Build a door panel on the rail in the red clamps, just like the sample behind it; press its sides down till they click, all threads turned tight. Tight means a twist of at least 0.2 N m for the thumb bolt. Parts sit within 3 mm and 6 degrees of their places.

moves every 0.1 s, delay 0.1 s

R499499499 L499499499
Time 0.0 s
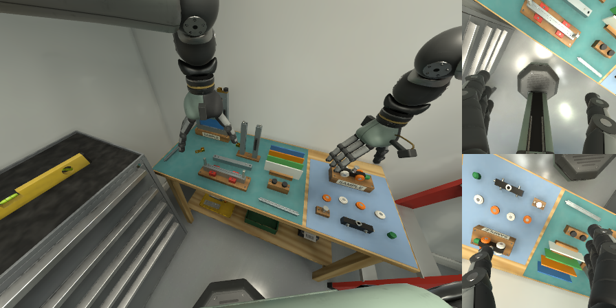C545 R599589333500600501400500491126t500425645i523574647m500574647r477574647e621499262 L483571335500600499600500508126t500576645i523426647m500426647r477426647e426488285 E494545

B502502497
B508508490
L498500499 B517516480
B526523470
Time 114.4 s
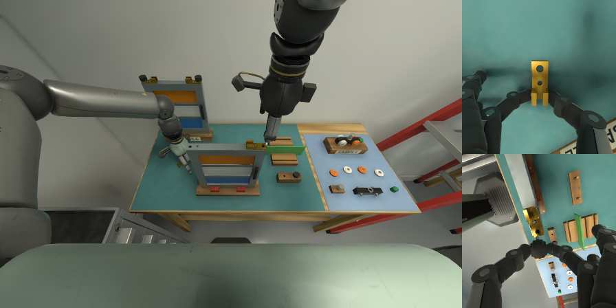C555 R523570318500600503521497598019t500480644i523578645m500517646r477578645e590483282 L444657352501600499435501576016t500519644i523423645m500485645r477413641e398542312 E500555

hold
hold
R496500500
R493500500500500501500
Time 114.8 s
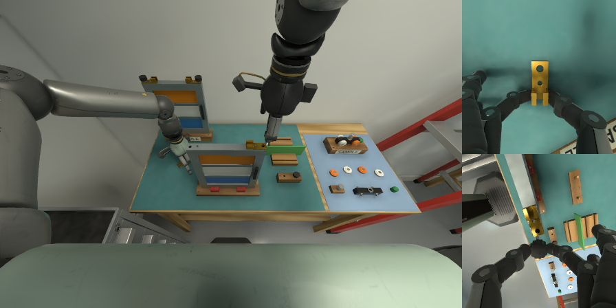C555 R523570318500600503521497598019t500480644i523578645m500517646r477578645e591484282 L444657352501600499435501576016t500519644i523423645m500485645r477413641e398542312 E500555

R494502500
R498503499
R500504499
R501505499
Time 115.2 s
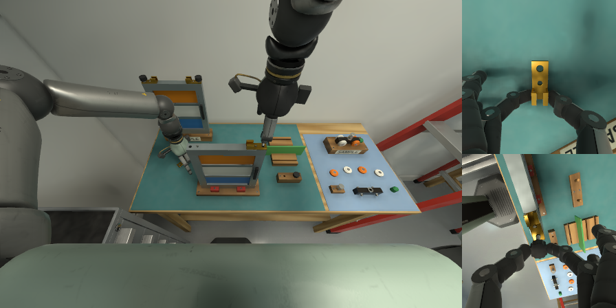C555 R521571318499600503521497598019t500480644i523578645m500517646r477578645e590484284 L444657352501600499435501576016t500519644i523423645m500485645r477413641e398542312 E500555

R501506499
R500505499
R500503499
hold
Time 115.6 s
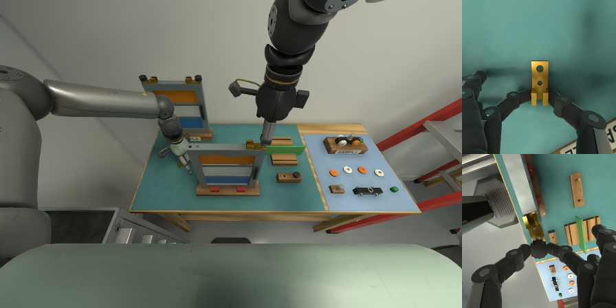C555 R521573318499600503521497598019t500480644i523578645m500517646r477578645e590485285 L444657352501600499435501576016t500519644i523423645m500485645r477413641e398542312 E500555

hold
hold
R500504499t500514495m500478490
R500508499t500513495m500479491
R501509499
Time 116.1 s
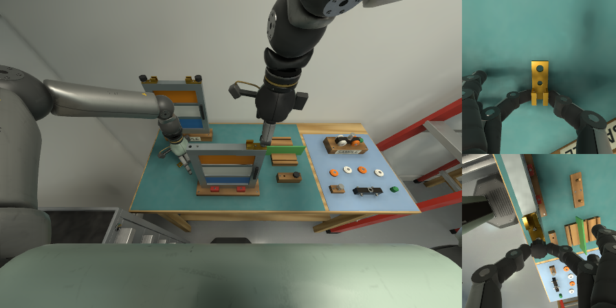C555 R521575318499600503521497598019t500480644i523578645m500517646r477578645e590485285 L444657352501600499435501576016t500519644i523423645m500485645r477413641e398542312 E500555

R501508499500504500500t500512496m500480492
R501505500500524500500
R500501500500546500500e498504506
R501500500500556500500m500481492
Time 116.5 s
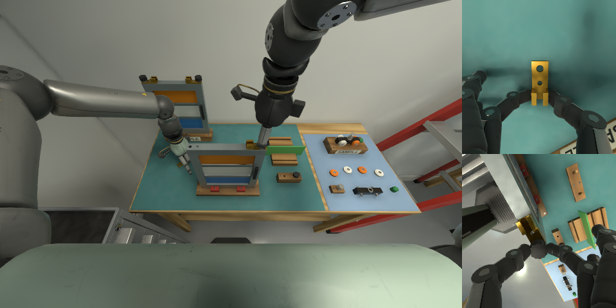C555 R521578318499600503536498593019t500480644i523578645m500517646r477578645e590487288 L444657352501600499435501576016t500519644i523423645m500485645r477413641e398542312 E500555

R501500500500559500500
R501500500501559500500e499506507
R501500499501559500500e498500501
R501500499500558501500e497497498
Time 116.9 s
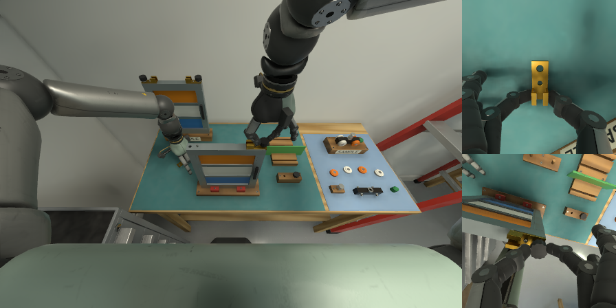C555 R522578318501600502597498523019t500480644i523578645m500517646r477578645e589489290 L444657352501600499435501576016t500519644i523423645m500485645r477413641e398541312 E500555

R501500499500559501500
R501500499500559500500e500504504
R501500499500559500500e497498499
R500500498500558500500
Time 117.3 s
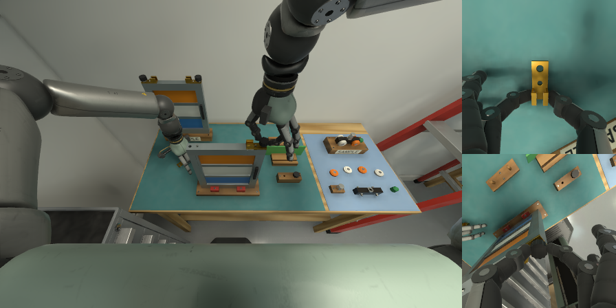C555 R522578318501600500580499440019t500480644i523578645m500517646r477578645e589489290 L444657352501600499435501576016t500519644i523423645m500485645r477413641e398541312 E500555

R500500498501558500500e501504504
R501500498500559500500
R500500498500558500500e500499499
R500500498500559500500e500498497
